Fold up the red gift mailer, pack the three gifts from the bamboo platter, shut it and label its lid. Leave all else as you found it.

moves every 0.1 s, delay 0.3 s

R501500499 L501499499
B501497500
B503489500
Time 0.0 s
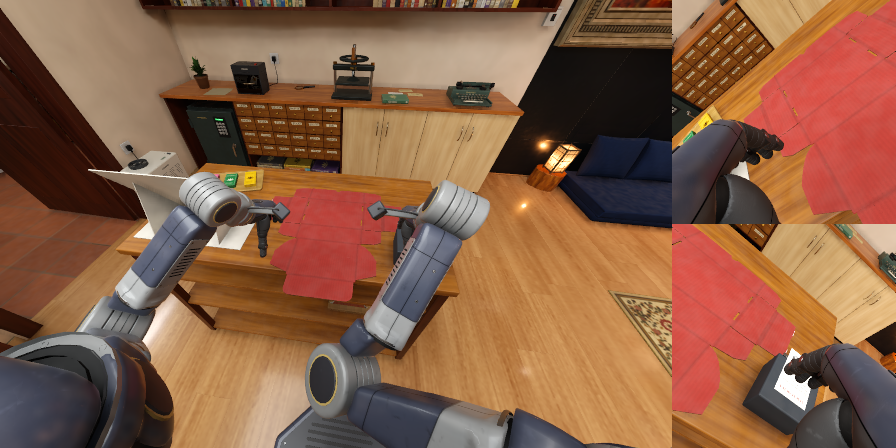C545 R543605338500600500514500599096t515488623i521606624m504606625r487607622l472604602e504604269 L459609349500600500485500401096t515512623i521394624m504394625r487393622l472396602e403604288

B506478500
R505500499 B508467499
B511457499
B513449499
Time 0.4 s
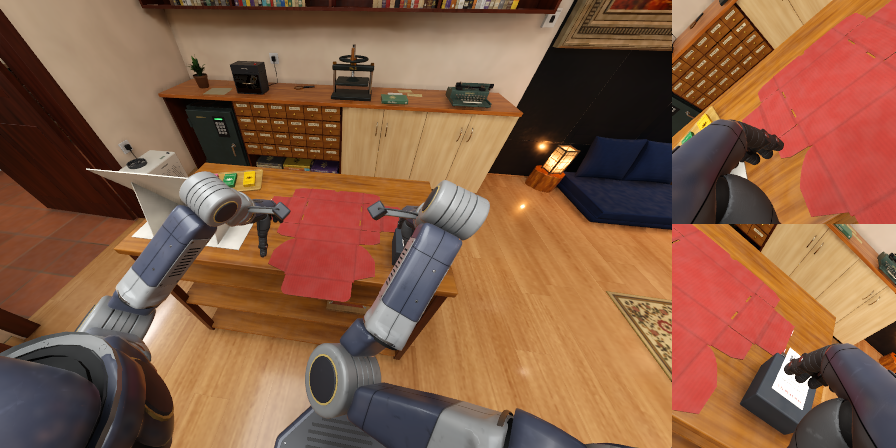C545 R543604338501600500514500599096t515488623i521606624m504606625r487607622l472604602e506604270 L460609349501600500485500401096t515512623i521394624m504394625r487393622l472396602e405604288

B514444499
B515440499
B516437499
B516437499
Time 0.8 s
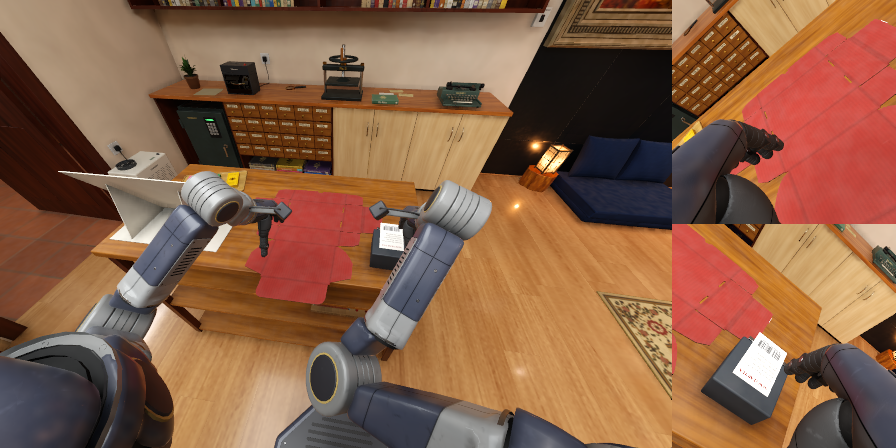C545 R543605338500600500515500599096t515488623i521606624m504606625r487607622l472604602e504604269 L460609349500600500485500401096t515512623i521394624m504394625r487393622l472396602e403604288

B516438499
B515442499
B513447499
B511455499
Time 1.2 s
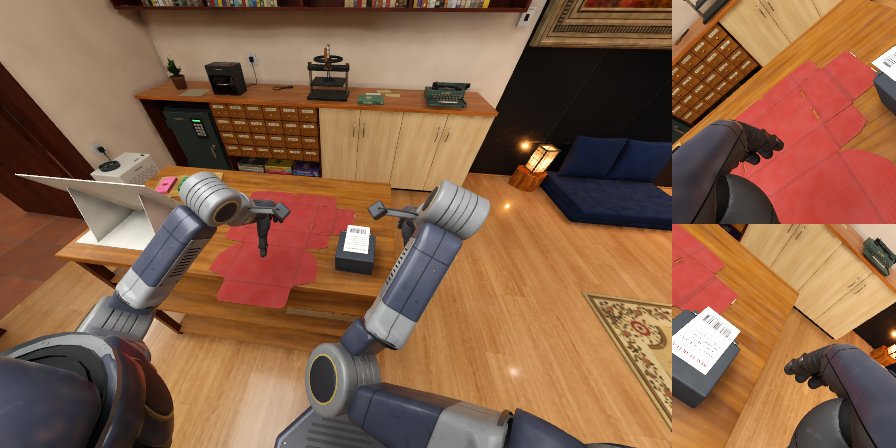C545 R543605338500600500515500599096t515488623i521606624m504606625r487607622l472604602e504604269 L459609349500600500485500401096t515512623i521394624m504394625r487393622l472396602e402604288

B509464500
B507474500
B504484500
hold
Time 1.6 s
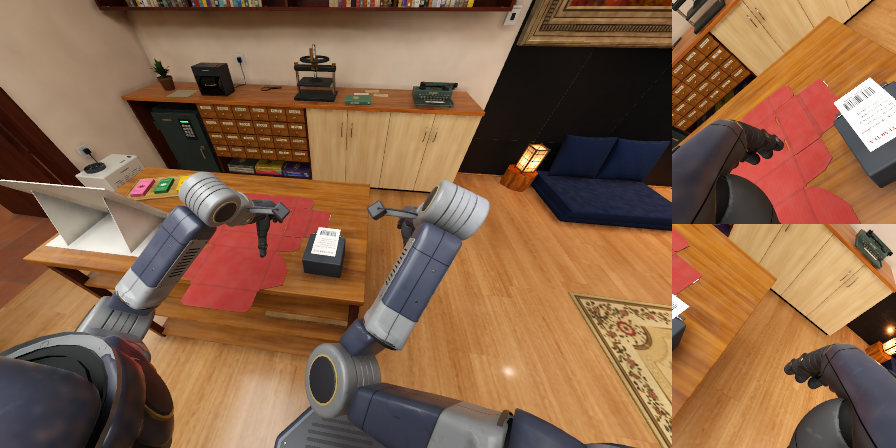C545 R542605338500600500514500599096t515488623i521606624m504606625r487607622l472604602e502604269 L459609349500600500485500401096t515512623i521394624m504394625r487393622l472396602e401604288

B500497504
B500493511
B500487519
B501482525
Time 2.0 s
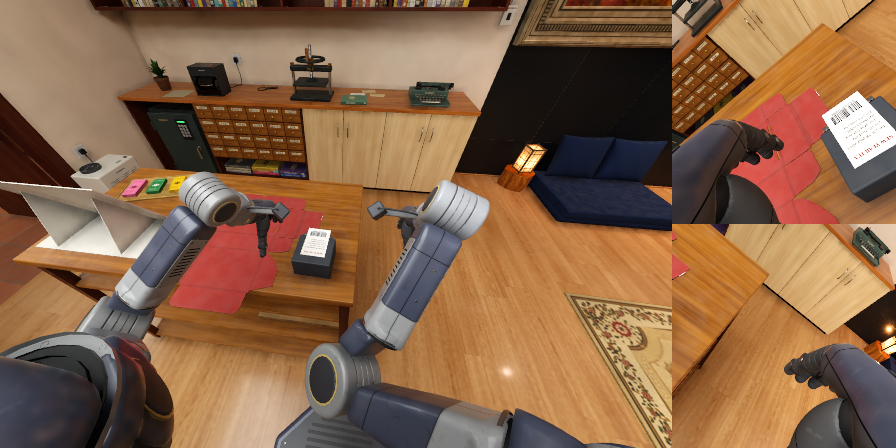C545 R542605338500600500514500599096t515488623i521606624m504606625r487607622l472604602e504604269 L459609349500600500485500401096t515512623i521394624m504394625r487393622l472396602e402604288

B501477531
B501472538
B501468544
B502465550
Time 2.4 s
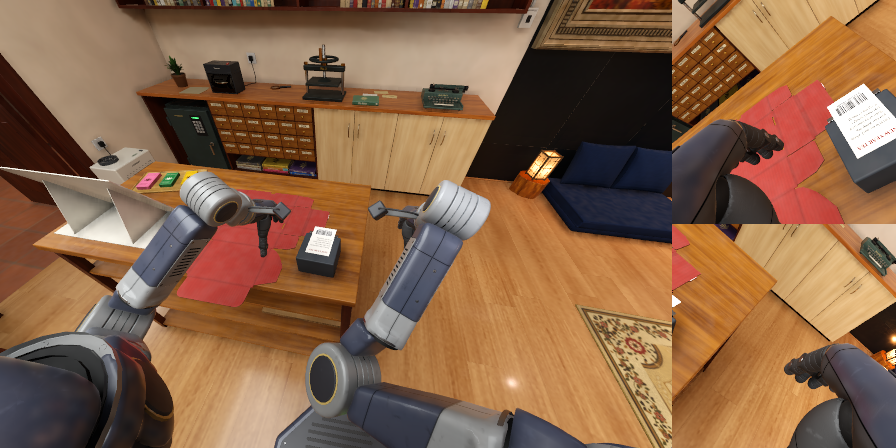C545 R543605338500600500514500599096t515488623i521606624m504606625r487607622l472604602e504604270 L460609349500600500485500401096t515512623i521394624m504394625r487393622l472396602e403604290

B502462556
B502458561
B503454565
B503451569
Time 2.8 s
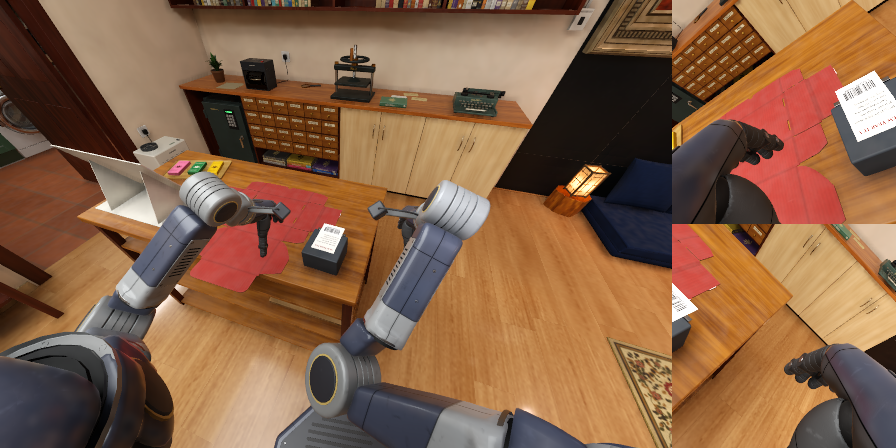C545 R543605338500600500514500599096t515488623i521606624m504606625r487607622l472604602e504604269 L460609349500600500485500401096t515512623i521394624m504394625r487393622l472396602e403604288

B503448573
B504446576
B504444579
B504443581
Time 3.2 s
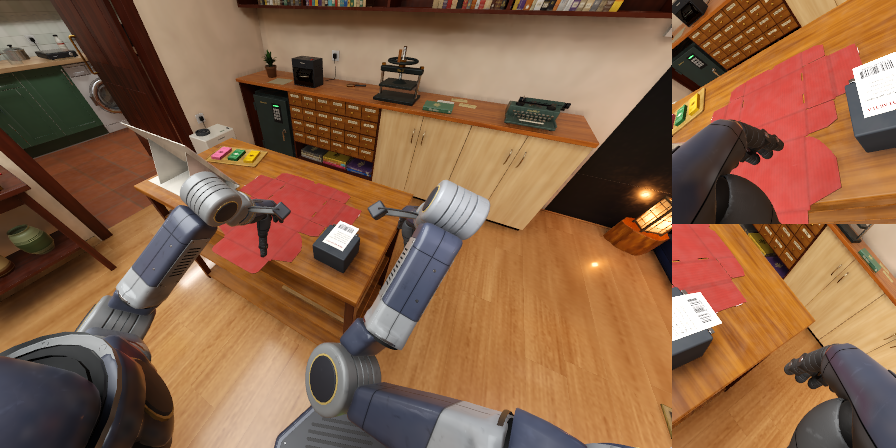C545 R543605338500600500514500599096t515488623i521606624m504606625r487607622l472604602e503604270 L460609349500600500485500401096t515512623i521394624m504394625r487393622l472396602e402604291

B504442582
B505441583
B505441584
B505441584
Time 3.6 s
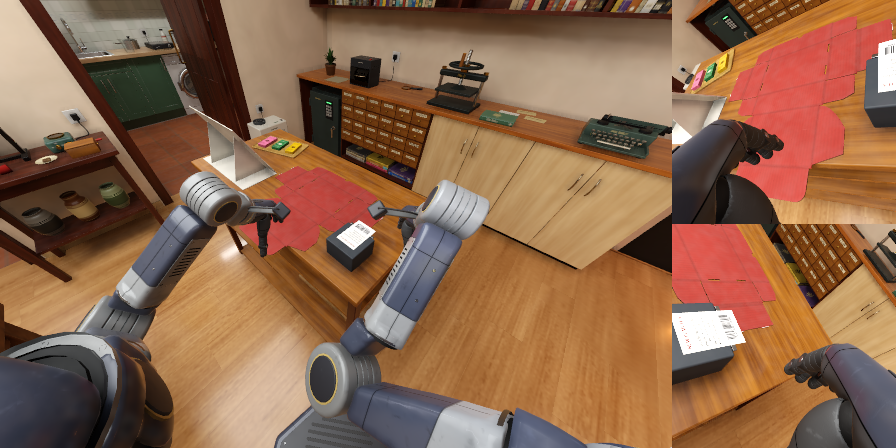C545 R543605338500600500514500599096t515488623i521606624m504606625r487607622l472604602e504604270 L459609349500600500485500401096t515512623i521394624m504394625r487393622l472396602e403604288

B504442582
B504443581
B504444579
B504446577
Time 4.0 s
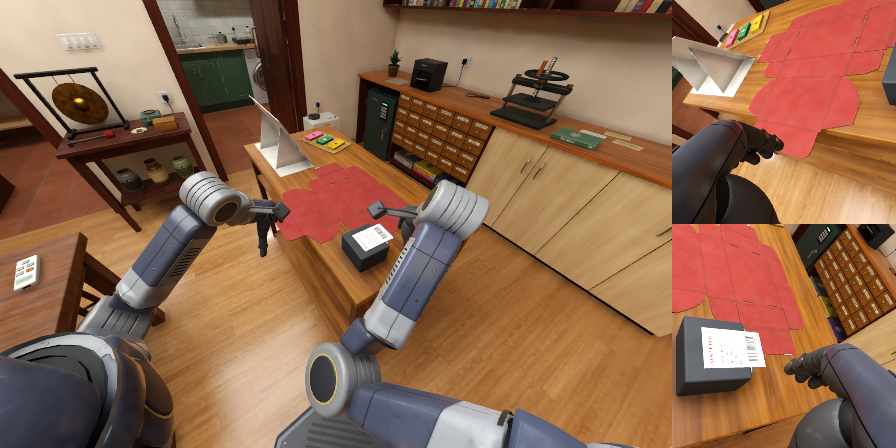C545 R543605338500600500514500599096t515488623i521606624m504606625r487607622l472604602e504604270 L459609349500600500485500401096t515512623i521394624m504394625r487393622l472396602e403604288

B504448574
B503451570
B503454566
B502457561
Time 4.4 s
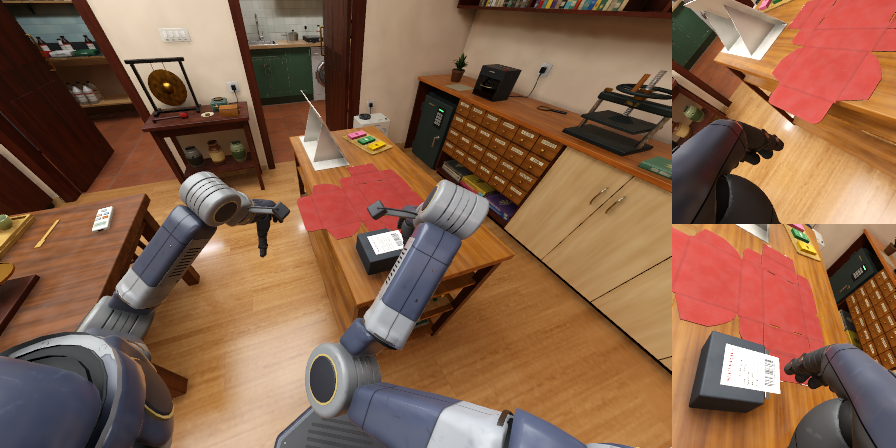C545 R542605338500600500514500599096t515488623i521606624m504606625r487607622l472604602e504604270 L459609349500600500485500401096t515512623i521394624m504394625r487393622l472396602e402604288

B502460556
B502464551
B501468545
B501472539
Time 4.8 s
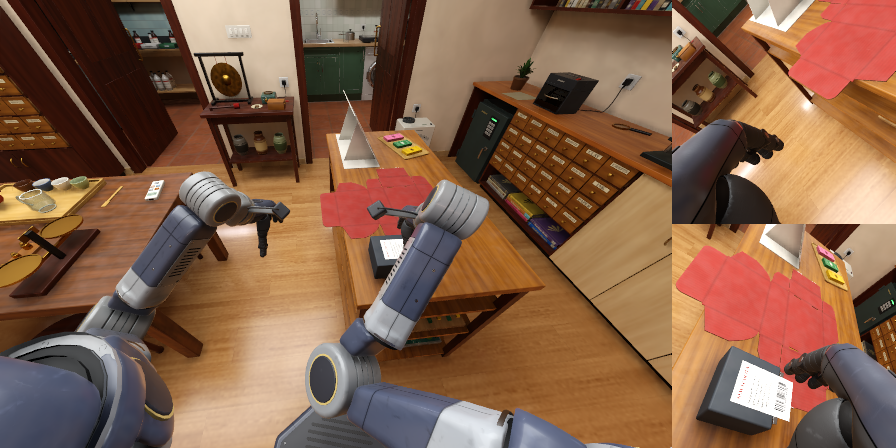C545 R542605338500600500514500599096t515488623i521606624m504606625r487607622l472604602e503604270 L459609349500600500485500401096t515512623i521394624m504394625r487393622l472396602e402604290

B501477533
B501482526
B500486519
B500491513
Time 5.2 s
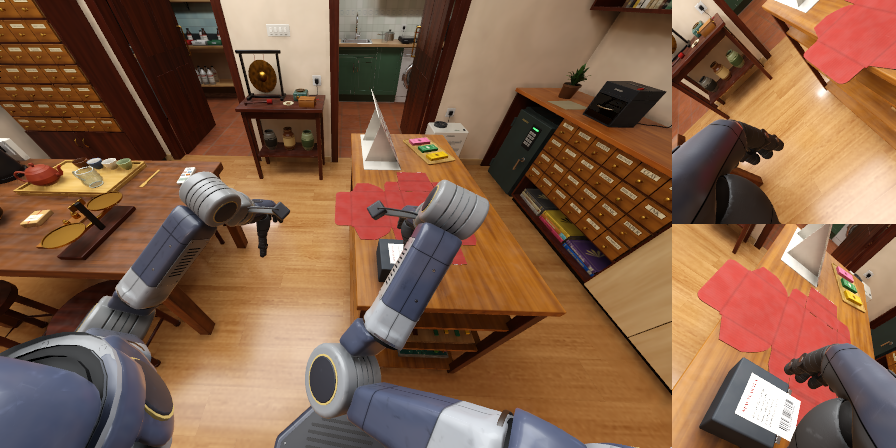C545 R542605338500600500514500599096t515488623i521606624m504606625r487607622l472604602e503604270 L459609349500600500485500401096t515512623i521394624m504394625r487393622l472396602e402604288

B500496506
B500496501
B500492500
B500485500
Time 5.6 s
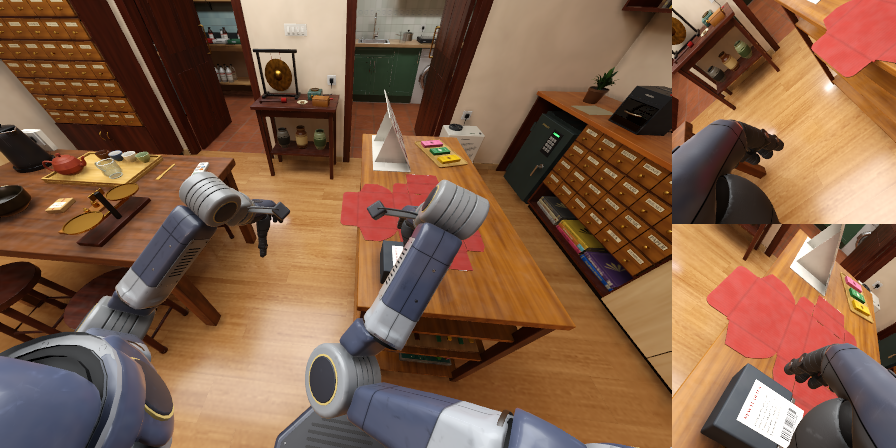C545 R542605338500600500514500599096t515488623i521606624m504606625r487607622l472604602e503604269 L459609349500600500485500401096t515512623i521394624m504394625r487393622l472396602e402604288

B500477500
B500469500
B500463500
B500457500
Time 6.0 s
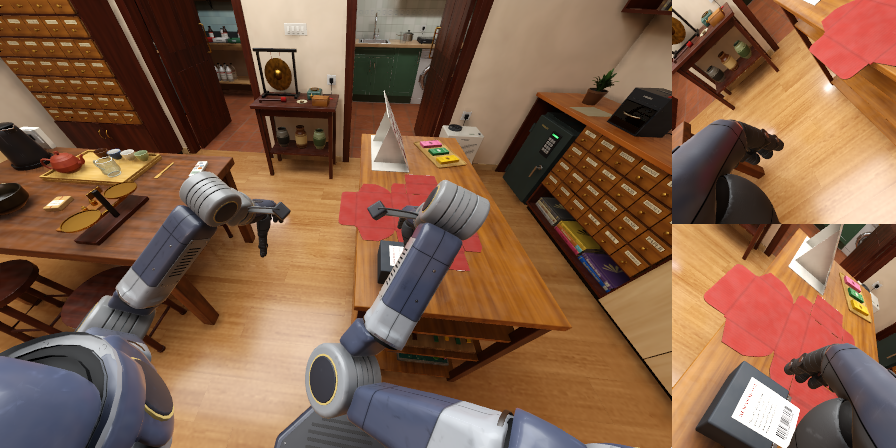C545 R543605338501600500514500599096t515488623i521606624m504606625r487607622l472604602e505604269 L460609349501600500485500401096t515512623i521394624m504394625r487393622l472396602e404604288

B500452500
B500447500
B500442500
B500438500
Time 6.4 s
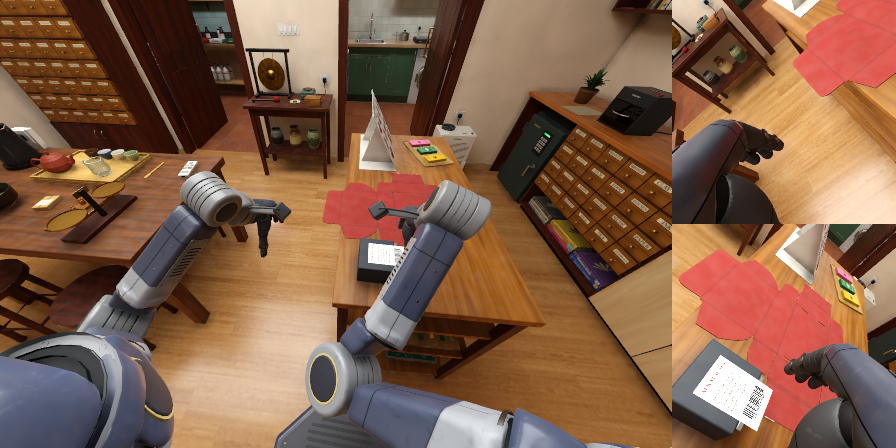C545 R543605338500600500515500599096t515488623i521606624m504606625r487607622l472604602e505604269 L460609349500600500485500401096t515512623i521394624m504394625r487393622l472396602e403604288

B500434500
B500432500
B500430500
B500429500
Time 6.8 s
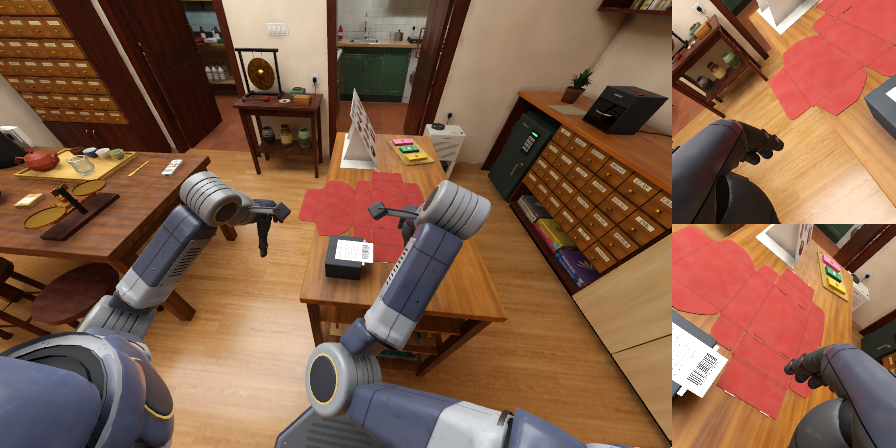C545 R543605338500600500514500599096t515488623i521606624m504606625r487607622l472604602e501604270 L460609349500600500485500401096t515512623i521394624m504394625r487393622l472396602e399604289

B500429500
B500429500
B500430500
B500432500
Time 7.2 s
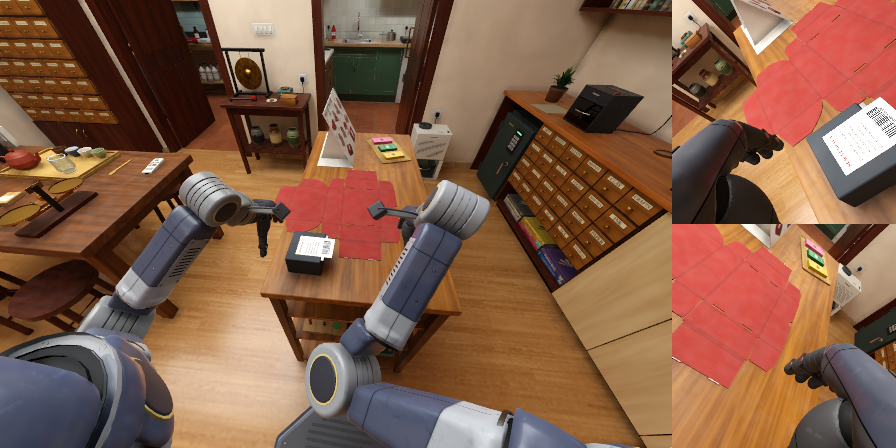C545 R543605338500600500514500599096t515488623i521606624m504606625r487607622l472604602e500604270 L459609349500600500485500401096t515512623i521394624m504394625r487393622l472396602e399604289

B500435500
B500438500
B500442500
B500446500
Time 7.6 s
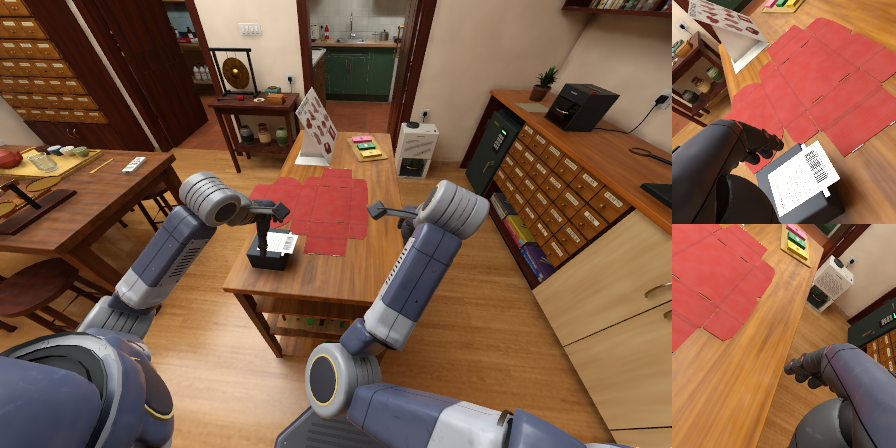C545 R542605338500600500514500599096t515488623i521606624m504606625r487607622l472604602e503604269 L459609349500600500485500401096t515512623i521394624m504394625r487393622l472396602e402604288

B500451500
B500457500
B500463500
B500470500
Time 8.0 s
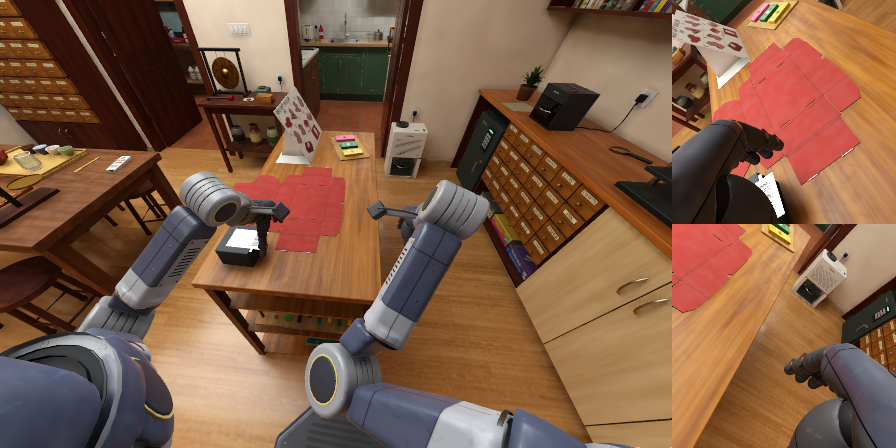C545 R542605338500600500514500599096t515488623i521606624m504606625r487607622l472604602e501604270 L459609349500600500485500401096t515512623i521394624m504394625r487393622l472396602e399604288

B500476500
B500483500
B500491500
hold
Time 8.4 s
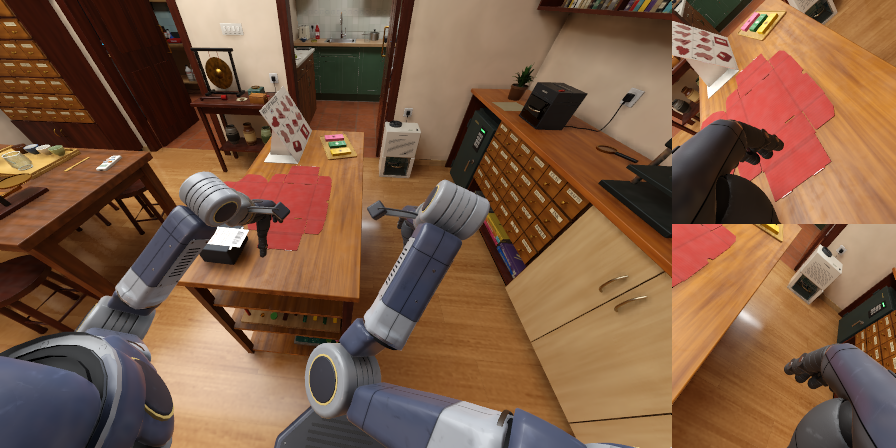C545 R542605338500600500514500599096t515488623i521606624m504606625r487607622l472604602e503604269 L459609349500600500485500401096t515512623i521394624m504394625r487393622l472396602e402604288

hold
hold
hold
hold
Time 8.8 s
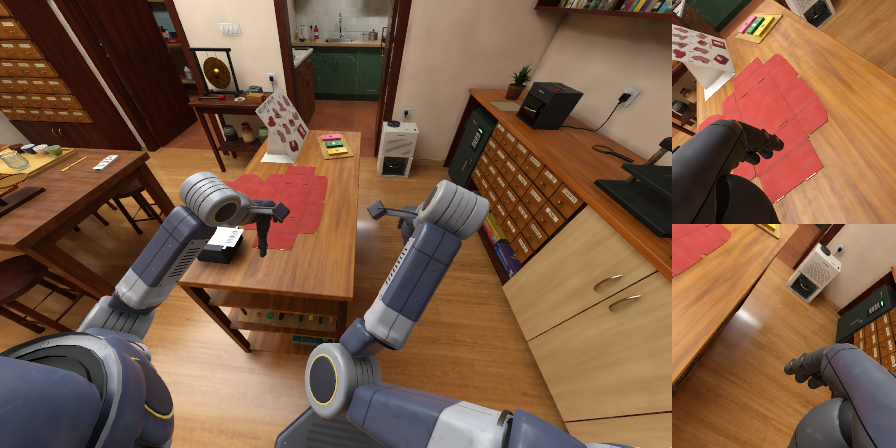C545 R542605338500600500514500599096t515488623i521606624m504606625r487607622l472604602e503604269 L459609349500600500485500401096t515512623i521394624m504394625r487393622l472396602e402604288

hold
B500498503
B500494508
B500489514
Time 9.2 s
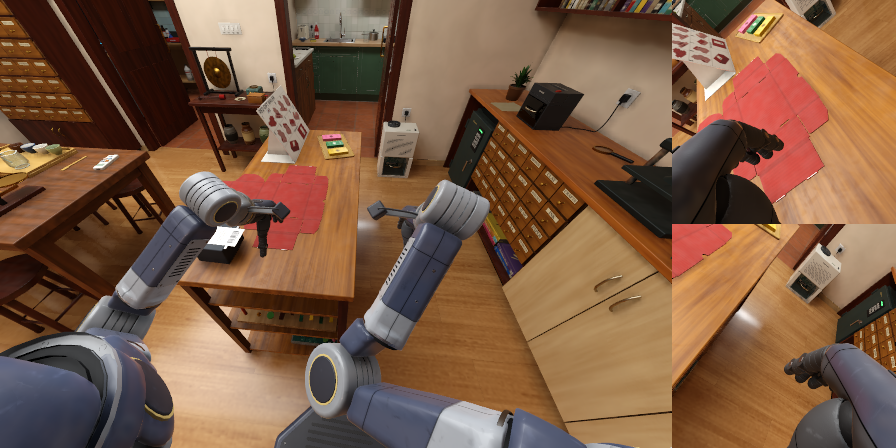C545 R543605338500600500514500599096t515488623i521606624m504606625r487607622l472604602e504604269 L459609349500600500485500401096t515512623i521394624m504394625r487393622l472396602e402604288

B501485521
B501480528
B501475534
B502470540
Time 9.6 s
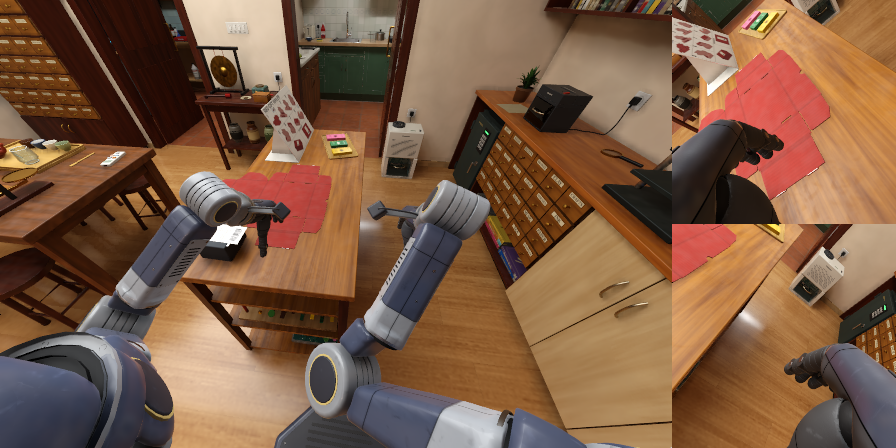C545 R543605338500600500514500599096t515488623i521606624m504606625r487607622l472604602e505604269 L460609349500600500485500401096t515512623i521394624m504394625r487393622l472396602e403604288

B503466546
B503463551
B503459556
B503456561
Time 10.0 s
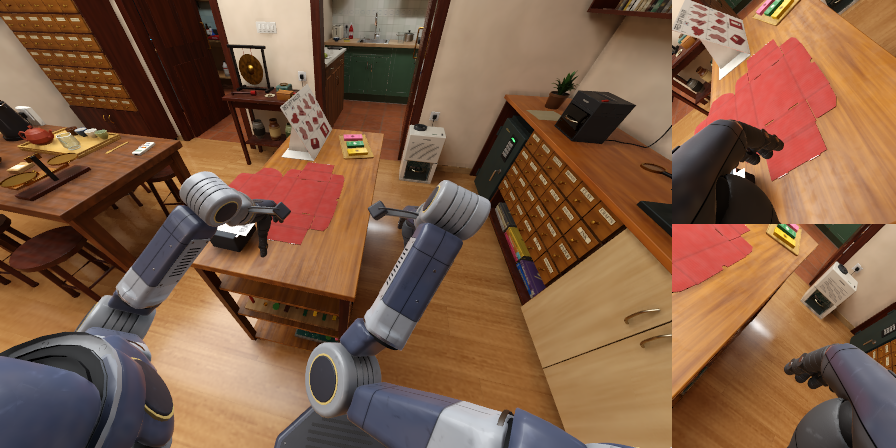C545 R543605338500600500514500599096t515488623i521606624m504606625r487607622l472604602e505604270 L460609349500600500485500401096t515512623i521394624m504394625r487393622l472396602e403604288

B504452565
B505449569
B505447573
B505445576
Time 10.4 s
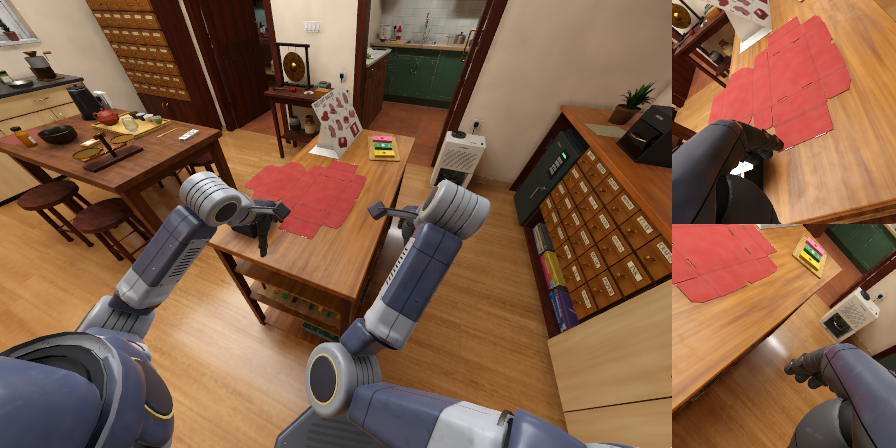C545 R543605338500600500514500599096t515488623i521606624m504606625r487607622l472604602e505604270 L460609349500600500485500401096t515512623i521394624m504394625r487393622l472396602e403604288

B505443579
B506441581
B506440582
B506439583
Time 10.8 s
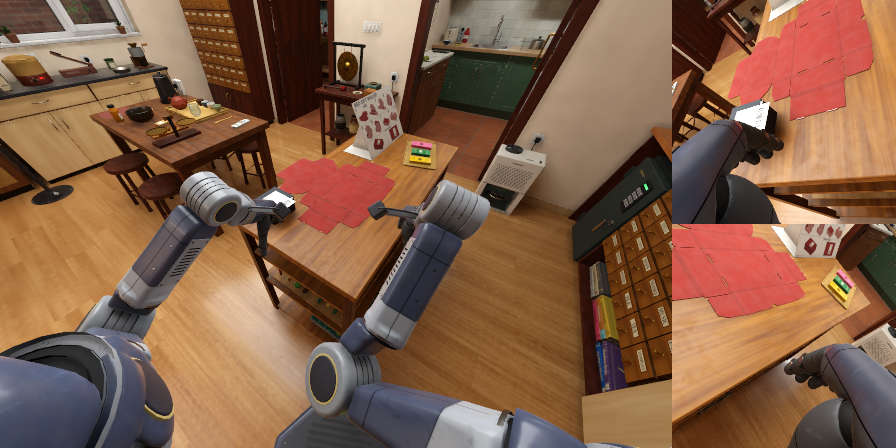C545 R543605338500600500514500599096t515488623i521606624m504606625r487607622l472604602e504604270 L459609349500600500485500401096t515512623i521394624m504394625r487393622l472396602e403604288

B506439584
B506439584
B506439583
B506440582
